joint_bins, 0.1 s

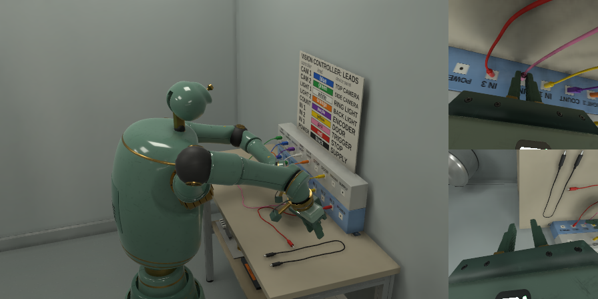R joints 32 132 -29 127 135 -47 10, 409 -429 1017, 41 10 -91, -24 97 0, 31. L joints 91 10 -97 91 62 -95 120, 615 -12 857, 71 1 -70, -1 100 0, 11. Torso joints 237. Base. Camera -135 -1414 1766, 25 88 -40, 96 -28 -3

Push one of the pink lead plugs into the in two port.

128 128 128 128 128 128 128 71 128 128 128 126 128 130 126 1 128 128 128 128
